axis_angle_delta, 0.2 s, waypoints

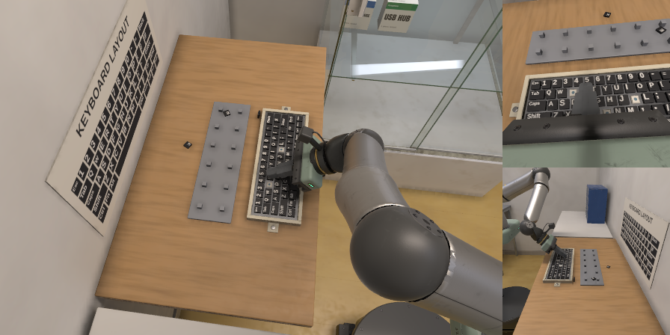R 523 -317 881, 77 -1 -64, 0 -100 1, 0. Base. Camera 514 109 1652, 7 -49 -87, -99 -13 -1

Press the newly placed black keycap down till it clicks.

position: 0.2 0.4 -1.1; rotation: 0.23 0.97 0.06 2.2
base: 0.0 0.0 0.0
